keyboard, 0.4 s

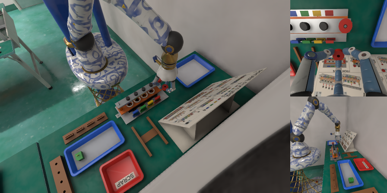R 71 541 393, -2 100 1, 100 2 7, 25, tips 0 -21 145, 18 10 146, -18 10 145. Base. Camera 678, -5 85 53, 100 5 0

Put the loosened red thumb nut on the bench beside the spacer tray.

> d80 f26 w25 e33 x15
